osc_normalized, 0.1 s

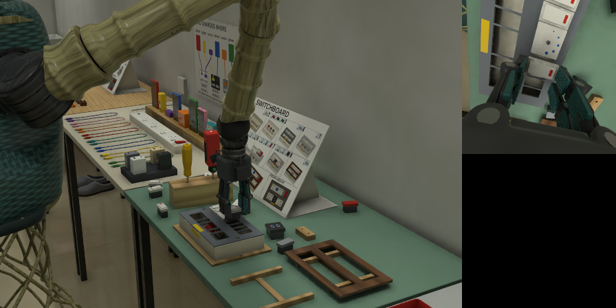R 569 -257 99, 0 0 -100, 98 -22 0, 44. Base. Camera -431 -1473 789, 60 73 -32, 77 -64 -2

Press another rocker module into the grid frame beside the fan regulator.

[0.001, 0.001, -0.015, 0.000, 0.000, 0.000, 0.39, 0.000, 0.000, 0.000]
